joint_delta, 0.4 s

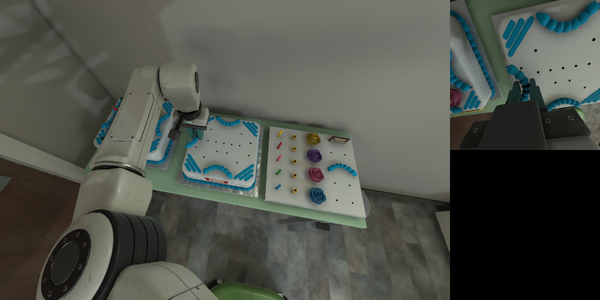R joints -76 70 85 67 -69 -86 9, 778 354 97, 0 0 -100, 0 -100 0, 20. Torso joints 505. Base. Head 10 64. Camera 503 206 579, 43 8 -90, 17 -99 0

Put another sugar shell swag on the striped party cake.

R505480506481514519515498
